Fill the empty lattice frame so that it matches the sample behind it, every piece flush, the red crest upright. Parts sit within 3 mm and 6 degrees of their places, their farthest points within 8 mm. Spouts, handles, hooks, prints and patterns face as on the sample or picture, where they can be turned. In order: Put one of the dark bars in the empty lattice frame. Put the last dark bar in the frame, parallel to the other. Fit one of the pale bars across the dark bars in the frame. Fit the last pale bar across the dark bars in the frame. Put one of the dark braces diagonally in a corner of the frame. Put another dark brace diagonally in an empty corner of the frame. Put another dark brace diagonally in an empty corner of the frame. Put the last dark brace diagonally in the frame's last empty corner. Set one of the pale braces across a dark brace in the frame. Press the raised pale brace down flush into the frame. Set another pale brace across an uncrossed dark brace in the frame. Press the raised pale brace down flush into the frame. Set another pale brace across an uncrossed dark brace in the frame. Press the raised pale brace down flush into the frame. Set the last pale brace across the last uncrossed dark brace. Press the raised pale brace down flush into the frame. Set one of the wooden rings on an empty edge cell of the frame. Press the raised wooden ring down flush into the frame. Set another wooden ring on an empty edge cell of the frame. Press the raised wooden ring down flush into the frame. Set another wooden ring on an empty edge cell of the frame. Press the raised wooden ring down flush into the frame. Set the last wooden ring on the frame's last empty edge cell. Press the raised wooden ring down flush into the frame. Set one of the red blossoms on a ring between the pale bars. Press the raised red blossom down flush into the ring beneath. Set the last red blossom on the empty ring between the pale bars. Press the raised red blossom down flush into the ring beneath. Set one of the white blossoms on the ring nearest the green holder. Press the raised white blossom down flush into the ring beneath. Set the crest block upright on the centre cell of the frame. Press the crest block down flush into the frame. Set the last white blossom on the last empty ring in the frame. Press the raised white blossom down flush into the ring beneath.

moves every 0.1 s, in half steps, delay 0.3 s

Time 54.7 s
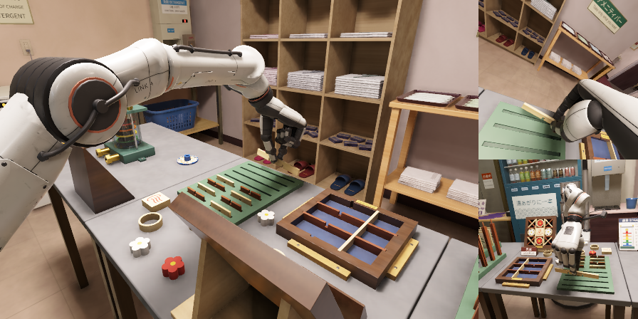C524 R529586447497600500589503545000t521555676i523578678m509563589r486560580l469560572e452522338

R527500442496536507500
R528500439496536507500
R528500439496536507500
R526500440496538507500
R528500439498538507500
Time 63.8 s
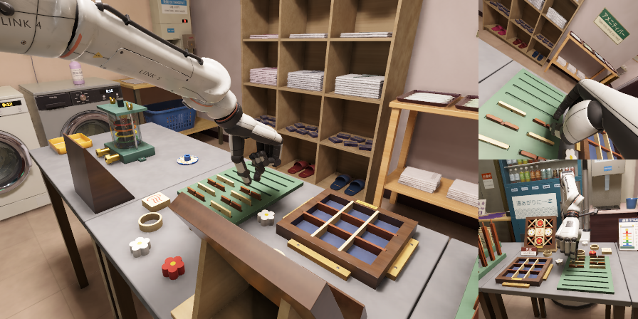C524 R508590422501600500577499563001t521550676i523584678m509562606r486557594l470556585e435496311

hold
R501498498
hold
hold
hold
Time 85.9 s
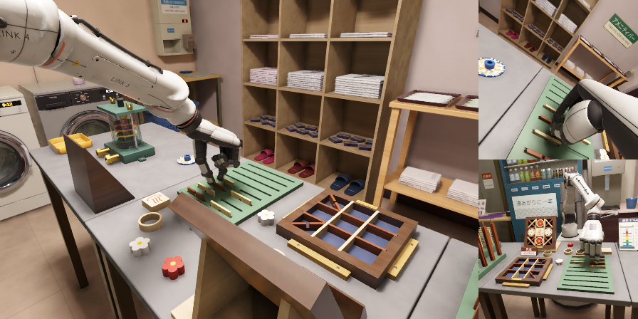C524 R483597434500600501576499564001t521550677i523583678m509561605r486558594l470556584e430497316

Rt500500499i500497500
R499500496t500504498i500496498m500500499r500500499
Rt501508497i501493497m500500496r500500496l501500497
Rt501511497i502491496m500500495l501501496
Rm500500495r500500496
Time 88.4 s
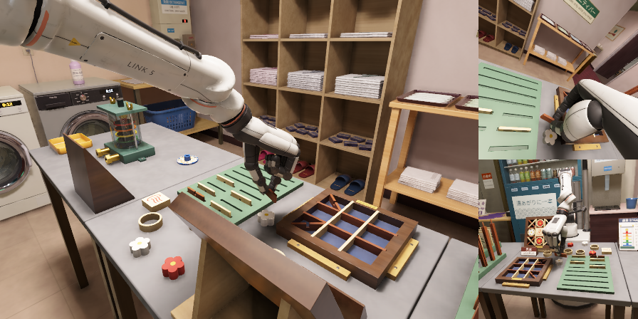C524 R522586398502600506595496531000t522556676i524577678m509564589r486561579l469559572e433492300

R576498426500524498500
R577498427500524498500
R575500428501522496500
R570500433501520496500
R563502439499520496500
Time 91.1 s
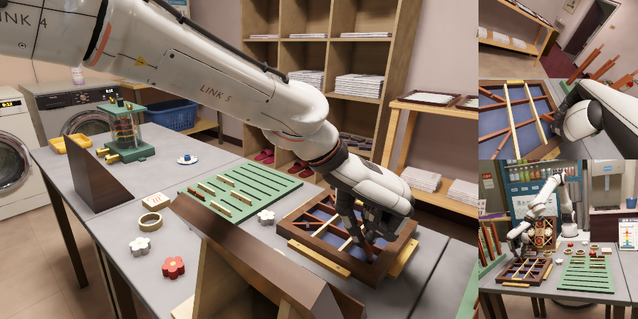C524 R561592362508599505599492492000t522556676i523577678m509564589r486561579l469559572e445495299

R497502497
R499500496498500499500
R500500498496500499500
R498502500494500499500
R498504500494500499500
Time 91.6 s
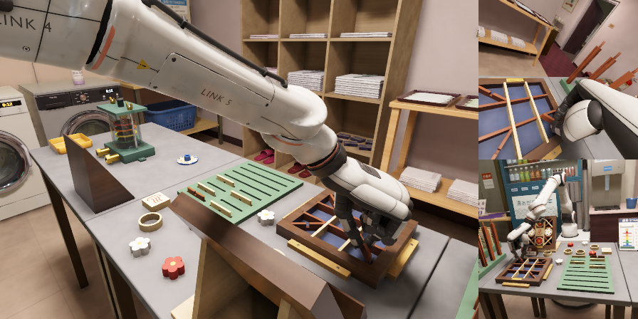C524 R561594362509600505599492491000t522556676i523577678m509564589r486561579l469559572e445495299

R499504502494500499500
hold
hold
hold
hold
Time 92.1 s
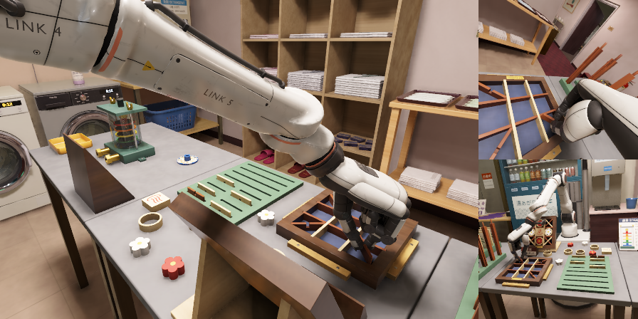C524 R561595362509600500599491491000t522556676i523577678m509564589r486561579l469559572e446496301

hold
R500506498t503516495i503484494m500499501r500500501l500500501
R498512499t504526490i505474489m500499502
R498518499t504528489i505472487m500500501
R498522499m500500499r499501499
R498522499t505527489i506471487
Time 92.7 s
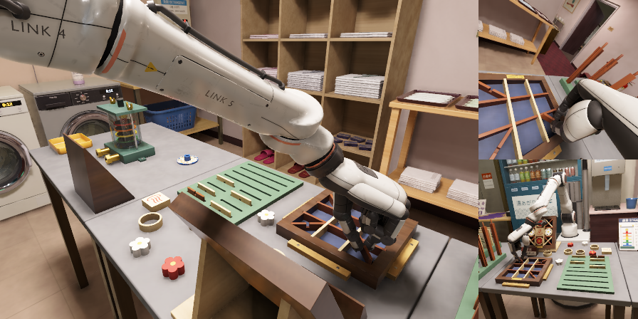C524 R561596362509600500599491491000t522556676i524577678m509564590r486560580l469559572e446496301

R498520499m500500499
Rl501500499
hold
R498512499500500502500
hold
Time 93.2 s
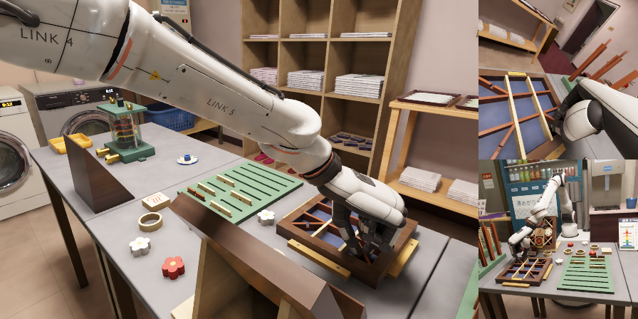C524 R561599362510600500599490491000t522557675i523577678m509564589r485561580l468559573e447497302

hold
R500504498t505524491i505474489
R500500498t503516494i503482493
R498498499t501506498i501494498
R498496499t500500499i500501500l500500501
Rt500499500i500501500l500500501
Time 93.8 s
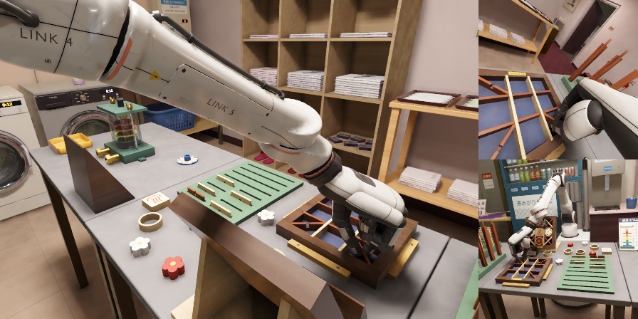C524 R561599362509600500599491491000t522557676i523577678m509564589r485561579l469559572e447497302

R500494498t500499500i500501500l501500500
R500484498t500498500i500502500l501500500
R496470501
R484456510500496500500i499502500m500500502r500499501l500499501
R464452521498492500500t500498501i499502500m500497505r501497504l501497504
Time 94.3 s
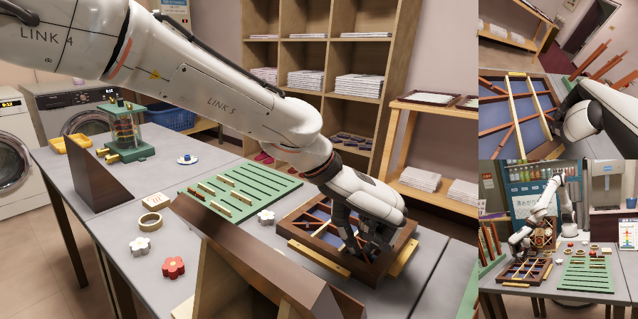C524 R561598362509600500599491491000t521554676i523579678m509564589r485561580l469559572e447496301

R438466540496484501500t500497501i499502500m500496507r501496506l502496505
R415484556494478501500i500502500m500497508r500498508l501498507
R406498560492476502500m499501510
R404500561493478504500m499502506r500500503l501499504
R402498563495476503500m500502505r500500503l501500502
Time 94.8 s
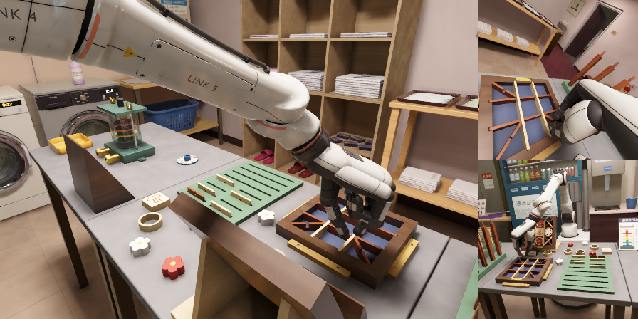C524 R553589367509600499600491498000t521552676i523582678m509561594r486558584l469556576e441494299

R406498560495476503500r500500503l501500503
R406498560495476503500m500500502r500500503
R406502560495476503500r500500503l500500502
R402500563494476501500
R404498563494476501500
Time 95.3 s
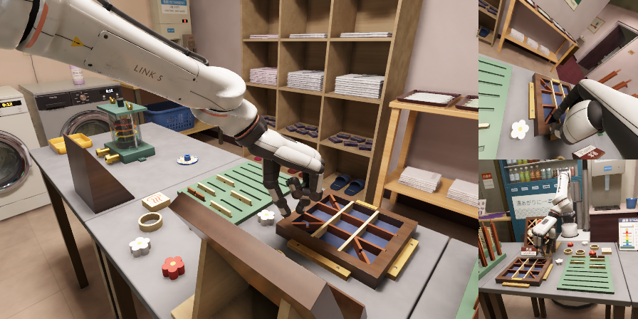C524 R525589385509599494597493522001t521550676i523583678m509562605r486557592l470555583e431491299

R406498562494476501500
R404500563494476501500
R404500561494476501500
R406500560496478501500
R406500560496478501500
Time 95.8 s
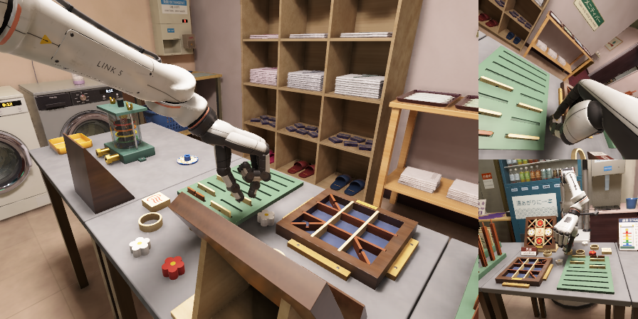C524 R502589401511599490591494542001t521550676i523583678m509562605r486557594l469555584e426491301

R415500556496478501500
R430506544496482501500
R450514531499488502500
R475522514500494502500
R493522504
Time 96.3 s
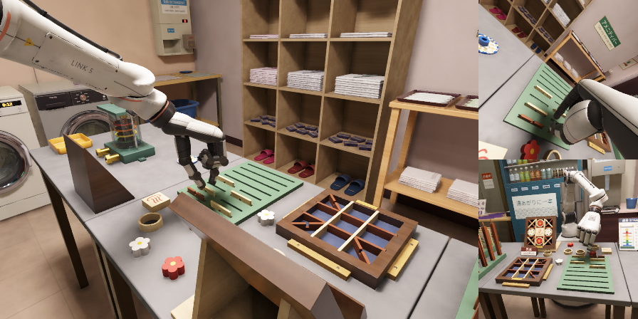C524 R475589419515598487579496561001t521550676i523583678m509562605r486557594l469555584e422493308

R500514498500498502500
R500504498
hold
hold
hold
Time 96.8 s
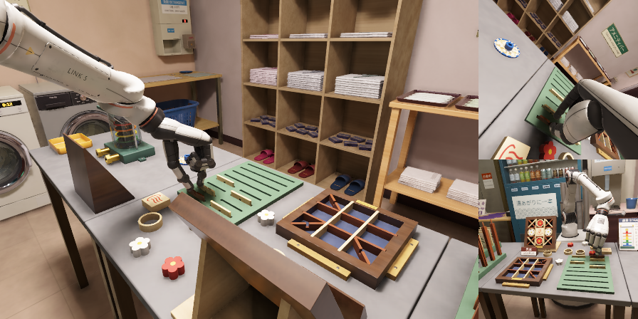C524 R470594422515598486576497565001t521550676i523583678m509562605r486557594l469555584e422493310

hold
hold
hold
R501498498
R503498497
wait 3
R501504498
R501512496
R501516496
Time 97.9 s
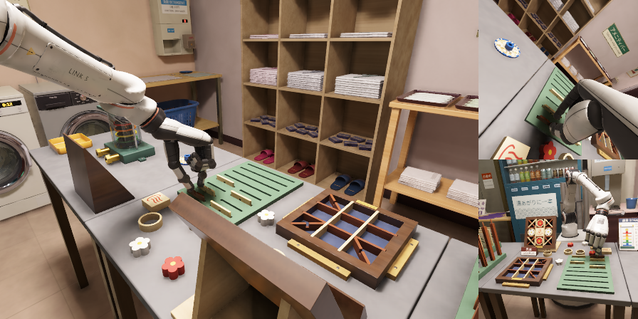C524 R470594422515598487576497565001t521550676i523583678m509562605r486557594l469555584e422493310

R501514498t500502500i500498500
R501514498t500505500i500496500
R501512498i500496500
R501506498t500504500i500495500
Ri501495500
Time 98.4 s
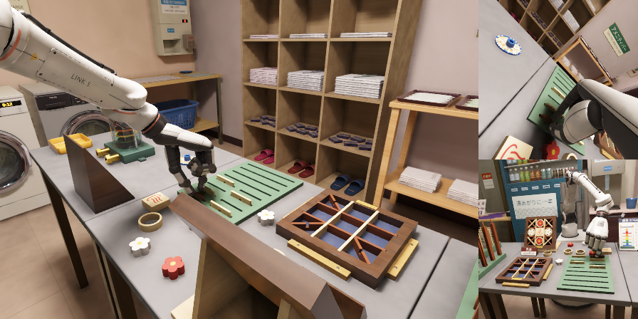C524 R470598422515598486576497565000t521551677i523582678m509562605r486557594l469555584e422494311

Rt500501499i500498499
Rt501505498i501496498m500500498r500500498l501501499
R499502496t501509497i501493497m500499495r500500496l501501496
Rt501510497i501491497r500500496
Rm500500495r500500496l501501496
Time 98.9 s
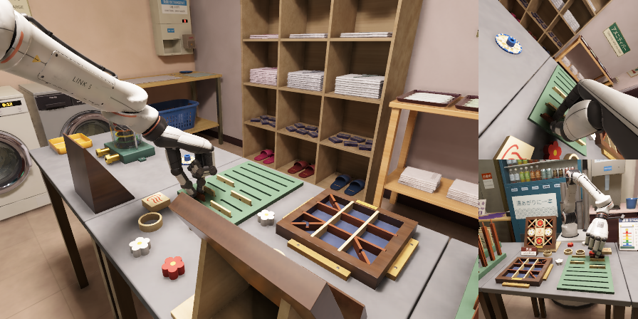C524 R470599422515598487576497565000t521555676i523578678m509562605r486557593l470555584e422494312

Rm500500495r500500496l501501496
R500498498r500500496
R500490498m500500496r500501496l500501497
R501476498t501507498i501493497m500500496r500501496l500501497
R505452497t501504499i501496499m500500496r500501496l500501497
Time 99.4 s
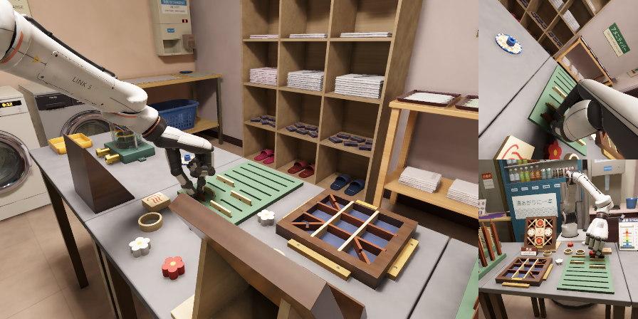C524 R470599422515598487576497565000t521556676i523578678m509561597r486557586l470557578e422494312

R515436492502498500500t501503499i501497499m500501497r499502498
R547444482502490500500m500501499l500500501
R579466470502484500500i500496499m500501501r499501501
R598486463502480501500t500504499
R600494463502480501500t500505499i500494498l501500500
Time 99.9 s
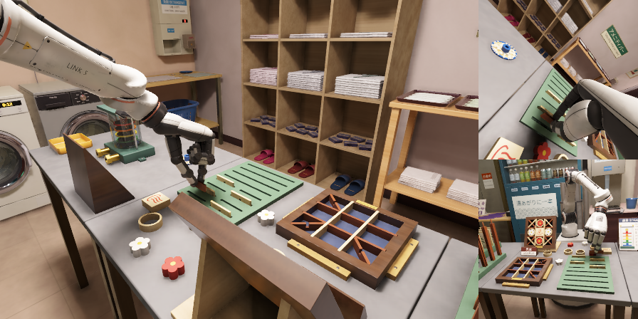C524 R473589421516598488575496566000t521555676i523578678m509562592r486559582l470558574e422493308

R602498462502480500500t501506498i501493497m500500498r500501498l501500498
R600498463504480499500t501508498i501492497m500501497r500501497l500501498
R603498460504480499500t501509497m500501497l500501498
R602498462504480499500i501492497r500501498
R600498463504480499500m500500498
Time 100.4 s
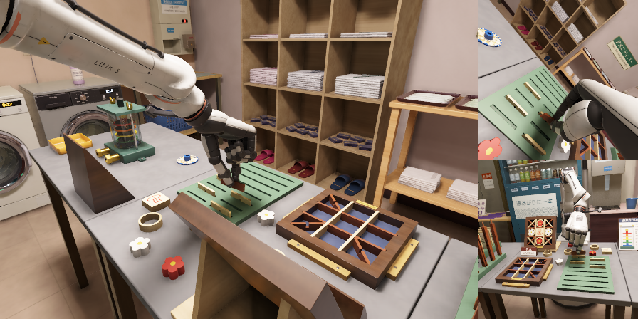C524 R499586412517598491561497579000t521555676i523577678m509563592r486560582l469558574e427491301

R593498467504480499500l500500499
R592496465504482499500
R596498464504482499500
R598498463502480500500
R599498465502478500500
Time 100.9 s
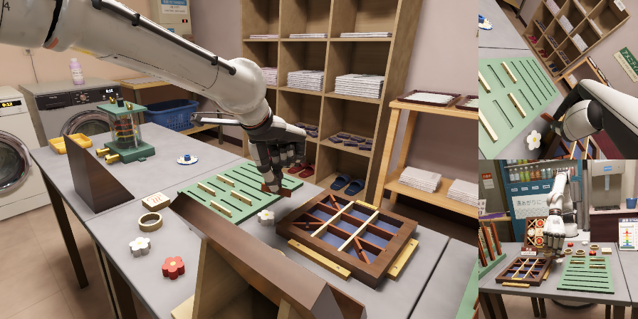C524 R525586403518598497545495589000t521556676i523578678m509564589r486561580l468559573e436493301

R599498465504478499500
R600498463504480499500
R600498463504480499500
R598498463502480500500
R593500467502482500500
